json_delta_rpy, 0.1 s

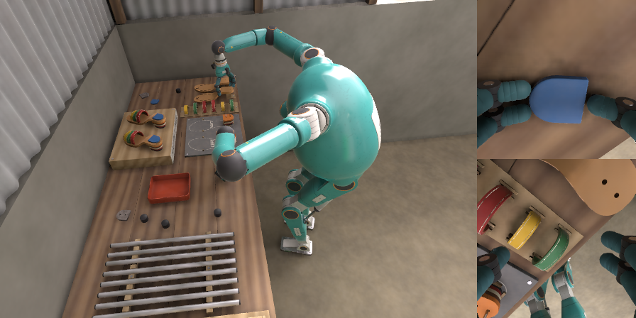R 532 -284 108, -8 -2 -100, -45 -89 6, 87, tips 0 -54 146, 12 50 147, -12 50 147. L 363 239 0, -2 -2 -100, -52 -85 3, 47, tips 0 35 131, 12 -29 130, -12 -29 131. Base. Camera 75 1050 956, 21 -68 -71, -97 -25 -4

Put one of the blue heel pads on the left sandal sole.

{"right": {"position": {"x": 7.7, "y": -23.7, "z": 0.3}, "rotation": {"roll": 0.2, "pitch": 0.7, "yaw": 5.9}, "grip": 0.68, "thumb": {"thumb_x": 0.0, "thumb_y": 0.8, "thumb_z": 1.0}}, "left": {"grip": 0.31, "thumb": {"thumb_x": 0.0, "thumb_y": -1.4, "thumb_z": -0.1}, "index": {"index_x": 0.0, "index_y": 1.4, "index_z": -0.2}, "middle": {"middle_x": 0.0, "middle_y": 1.4, "middle_z": -0.1}}}
